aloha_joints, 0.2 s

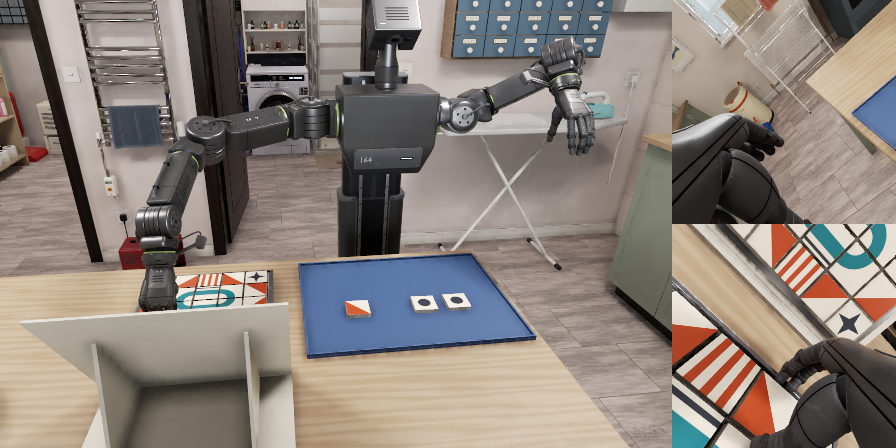R joints 90 66 -111 60 107 -40 -13, 570 -535 891, -9 -2 -100, 100 2 -9, 50, tips 13 6 105, 20 69 106, 5 70 106, -8 35 47, -18 35 43. L joints 9 112 17 124 100 -69 41, 417 323 1187, 0 0 -100, -100 -1 0, 81, tips 13 10 103, 18 -89 104, 3 -90 105, -11 -90 102, -24 -88 86. Torso joints 717. Base. Camera 1355 -296 1475, -89 11 -44, 12 99 0
[0.165, 1.963, 0.300, 2.157, 1.750, -1.212, 0.712, 1.00, 0.013, 0.010, 0.103, 0.018, -0.089, 0.104, 0.003, -0.090, 0.105, -0.011, -0.090, 0.102, -0.024, -0.088, 0.086, 1.563, 1.158, -1.941, 1.054, 1.870, -0.696, -0.228, 0.62, 0.013, 0.006, 0.105, 0.020, 0.069, 0.106, 0.005, 0.070, 0.106, -0.008, 0.035, 0.047, -0.018, 0.035, 0.043, 0.717, 0.000, 0.000, 0.000]

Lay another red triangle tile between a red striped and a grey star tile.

[0.168, 1.959, 0.297, 2.159, 1.747, -1.213, 0.713, 1.00, 0.013, 0.010, 0.103, 0.018, -0.089, 0.104, 0.003, -0.090, 0.105, -0.011, -0.090, 0.102, -0.024, -0.088, 0.086, 1.673, 1.169, -2.014, 1.130, 1.828, -0.745, -0.134, 0.83, 0.013, -0.002, 0.105, 0.020, 0.080, 0.106, 0.005, 0.079, 0.106, -0.008, 0.035, 0.050, -0.018, 0.034, 0.045, 0.718, 0.000, 0.000, 0.000]
